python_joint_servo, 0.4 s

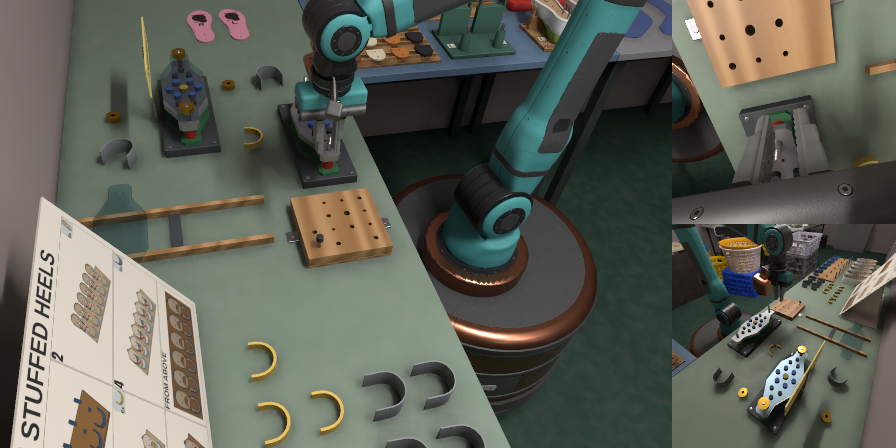R joints 26 -16 123 0 74 95, 437 -182 887, -1 0 -100, 86 -51 -1, 19. Camera 1024 349 1512, -53 -44 -72, -70 72 7
arm.servo_j([0.447, -0.280, 2.140, -0.008, 1.286, 1.659])
arm.gripper.move(0.019)

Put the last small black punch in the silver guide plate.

arm.servo_j([0.225, -0.182, 2.065, 0.004, 1.262, 1.877])
